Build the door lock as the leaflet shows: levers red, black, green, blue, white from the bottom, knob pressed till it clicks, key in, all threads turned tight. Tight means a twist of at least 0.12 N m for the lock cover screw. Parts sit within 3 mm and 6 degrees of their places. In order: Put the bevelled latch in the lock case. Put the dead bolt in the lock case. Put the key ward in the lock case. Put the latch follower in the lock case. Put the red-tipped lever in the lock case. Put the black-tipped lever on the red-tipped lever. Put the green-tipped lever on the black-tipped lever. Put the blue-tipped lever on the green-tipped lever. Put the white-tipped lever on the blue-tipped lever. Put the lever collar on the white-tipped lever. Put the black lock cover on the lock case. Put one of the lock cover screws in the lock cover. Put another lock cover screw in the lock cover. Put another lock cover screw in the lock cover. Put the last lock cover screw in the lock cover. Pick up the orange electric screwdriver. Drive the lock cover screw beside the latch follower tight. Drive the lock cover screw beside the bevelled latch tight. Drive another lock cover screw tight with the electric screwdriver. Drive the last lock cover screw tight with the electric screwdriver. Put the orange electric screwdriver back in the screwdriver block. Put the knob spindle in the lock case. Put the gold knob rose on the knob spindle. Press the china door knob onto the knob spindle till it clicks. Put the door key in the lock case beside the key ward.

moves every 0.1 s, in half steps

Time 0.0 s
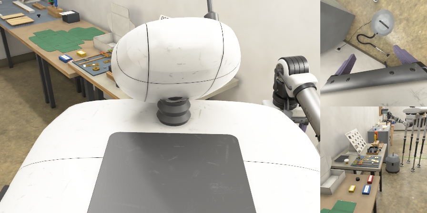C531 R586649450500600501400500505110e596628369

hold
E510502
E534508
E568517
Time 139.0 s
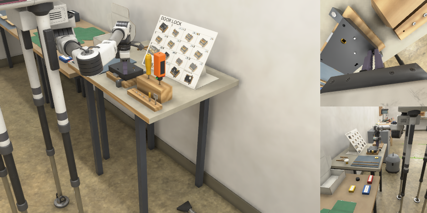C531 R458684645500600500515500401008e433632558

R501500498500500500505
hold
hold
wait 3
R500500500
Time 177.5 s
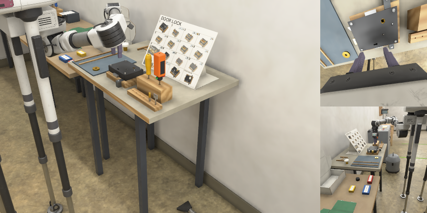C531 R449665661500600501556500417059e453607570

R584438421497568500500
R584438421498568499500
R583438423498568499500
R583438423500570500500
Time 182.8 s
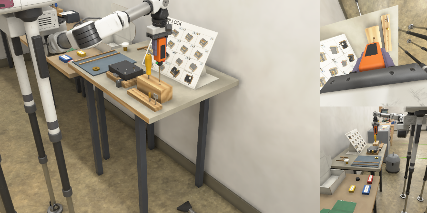C531 R502641613500600500423500437042e435602554

R493416561500472500500
R489450593500446500500
R478482612500432500500
R467498617500430500500
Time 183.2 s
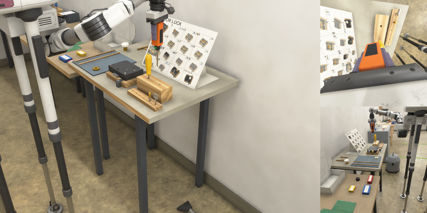C531 R498633633500600500452500412042e443598563

R450506613502432501500
R433508605502434501500
R422514594502436501500
R420520580500442500500
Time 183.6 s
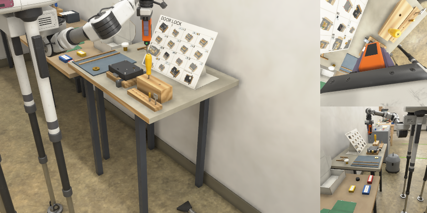C531 R484635654500600500497500400042e451599572

R438534556500456500500
R460544535502472501500
R482540516502486501500
R495528503
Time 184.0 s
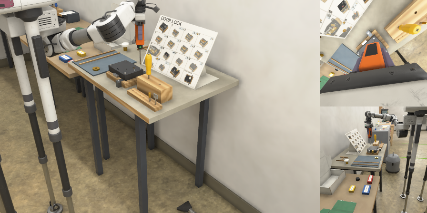C531 R477643661500600500516500401042e454603575

R498512499
hold
hold
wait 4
R501502498
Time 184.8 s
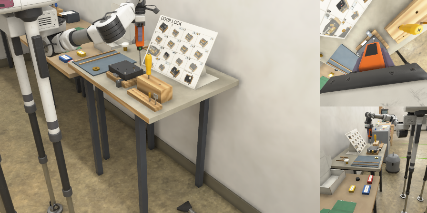C531 R477644661500600500516500401042e454604575

R502504497502500501500
R502508497
R501508498
R498510499
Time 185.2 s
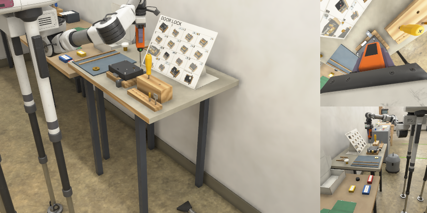C531 R477646660499600501516501401042e454605574

R498512499
R500516500
R500518500
hold
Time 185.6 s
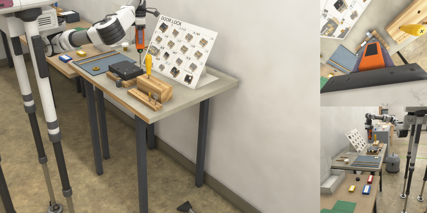C531 R477648660500600501516501401042e455606574

R502520501
hold
hold
hold
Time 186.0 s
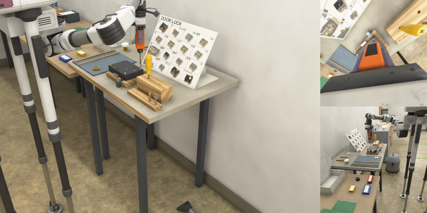C531 R477648660499600501516501401042e455606574

hold
hold
R500520500
hold
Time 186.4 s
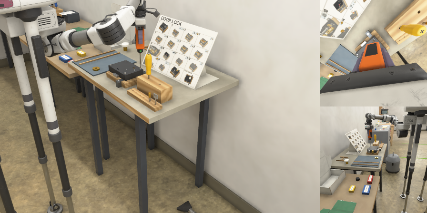C531 R477648660500600501516501401042e455606574

hold
R502520501
hold
hold
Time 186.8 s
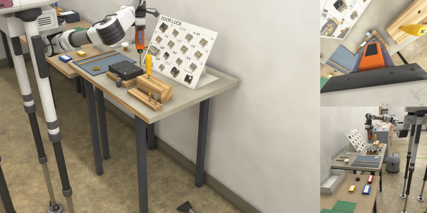C531 R477648660500600501516501401042e455606574

hold
hold
hold
hold
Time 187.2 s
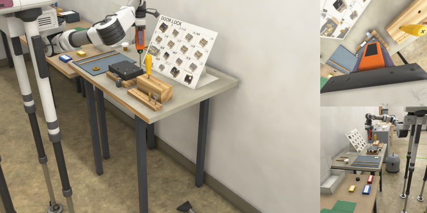C531 R477649660499600501516501401042e455606574

R502518501
hold
hold
hold
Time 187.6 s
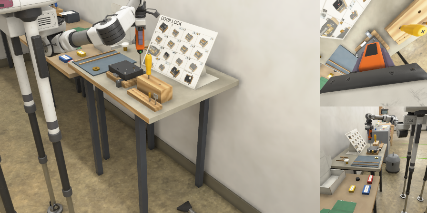C531 R477649660499600501516501401042e455606574

hold
hold
hold
hold
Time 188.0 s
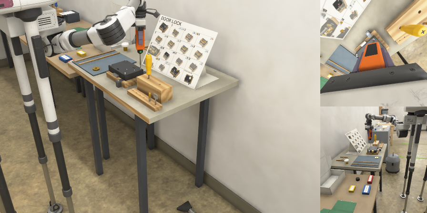C531 R477649660499600501516501401042e455606574

hold
hold
R500496503
R497476508500500500500e503494510
